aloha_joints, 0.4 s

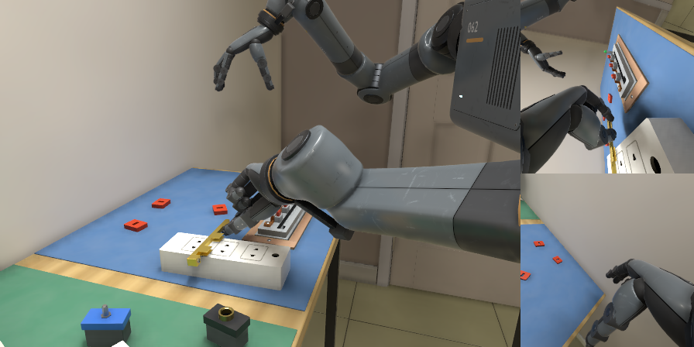R joints 24 60 -3 129 54 -97 41, 533 -289 228, 0 0 -100, 100 0 0, 96, tips 17 -13 122, 29 106 123, 6 107 125, -18 107 121. L joints 33 72 -66 128 11 -16 0, 514 74 44, 69 -13 -71, 2 99 -16, 4, tips 16 -32 123, 25 -61 125, 6 -44 73, -13 -40 64. Torso joints 587. Base. Camera 425 622 296, 8 -95 -30, -100 -8 -1
[0.576, 1.262, -1.159, 2.231, 0.199, -0.279, 0.007, 0.04, 0.016, -0.032, 0.123, 0.025, -0.061, 0.125, 0.006, -0.044, 0.073, -0.013, -0.040, 0.064, 0.425, 1.055, -0.049, 2.255, 0.948, -1.691, 0.716, 1.00, 0.017, -0.013, 0.122, 0.029, 0.106, 0.123, 0.006, 0.107, 0.125, -0.018, 0.107, 0.121, 0.587, 0.000, 0.000, 0.000]

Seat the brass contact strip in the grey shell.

[0.660, 1.314, -1.176, 2.287, 0.279, -0.321, 0.030, 0.00, 0.018, -0.045, 0.120, 0.024, -0.049, 0.120, 0.006, -0.044, 0.068, -0.013, -0.040, 0.060, 0.424, 1.055, -0.048, 2.255, 0.948, -1.690, 0.716, 1.00, 0.017, -0.013, 0.122, 0.029, 0.106, 0.124, 0.006, 0.107, 0.125, -0.018, 0.107, 0.121, 0.587, 0.000, 0.000, 0.000]
